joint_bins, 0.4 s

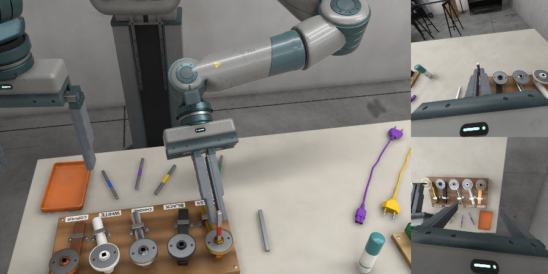R joints 93 14 -82 66 -91 99 -128, 729 -72 1049, 0 0 -100, 0 -100 0, 128. L joints 74 35 -94 110 18 -84 96, 747 196 924, 80 19 -57, 22 -97 0, 6. Torso joints 717. Camera 1160 168 1456, -76 2 -65, 3 100 -1

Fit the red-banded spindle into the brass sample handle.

128 127 128 127 128 128 127 255 127 128 127 126 127 130 129 0 128
